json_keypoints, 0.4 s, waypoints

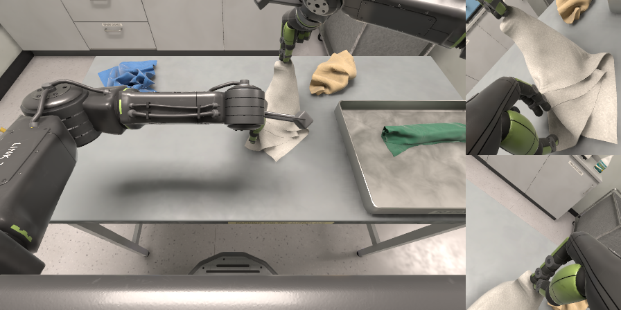R 608 -133 973, 1 1 -100, 100 0 1, 0, tips 14 38 124, 23 42 122, 7 48 126, -10 43 56, -22 42 51. L 455 -58 858, 2 -1 -100, -98 21 -2, 35, tips 15 -22 124, 24 -72 125, 6 -72 125, -10 -40 66, -21 -39 60. Base. Head 0 58. Camera 93 -1 1326, 53 0 -85, 0 -100 0
{"right": {"points": [607.6, -134.7, 1093.3, 598.3, -133.4, 973.2, 618.3, -133.4, 973.3], "thumb": [13.9, 38.0, 124.1], "index": [23.1, 41.7, 122.5], "middle": [6.7, 48.1, 125.8], "ring": [-10.1, 43.3, 55.8], "little": [-21.9, 41.8, 50.7]}, "left": {"points": [452.9, -57.0, 978.1, 428.0, -51.9, 857.6, 481.7, -63.6, 858.6], "thumb": [15.0, -21.8, 123.8], "index": [23.5, -71.7, 125.2], "middle": [6.2, -71.9, 125.5], "ring": [-9.9, -40.5, 65.8], "little": [-21.5, -39.2, 59.8]}, "base": [0.0, 0.0, 0.000], "head": [0.000, 1.012]}

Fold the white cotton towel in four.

{"right": {"points": [607.6, -134.3, 1093.2, 598.3, -133.2, 973.1, 618.3, -133.3, 973.2], "thumb": [18.0, 66.1, 111.9], "index": [19.3, 36.6, 119.6], "middle": [4.0, 33.0, 116.7], "ring": [-10.2, 43.5, 55.6], "little": [-21.5, 41.8, 50.6]}, "left": {"points": [453.6, -57.0, 962.5, 429.6, -52.6, 841.9, 483.4, -64.4, 843.3], "thumb": [15.1, -21.5, 123.9], "index": [23.5, -71.9, 125.2], "middle": [6.2, -71.7, 125.7], "little": [-21.2, -39.2, 59.9]}}
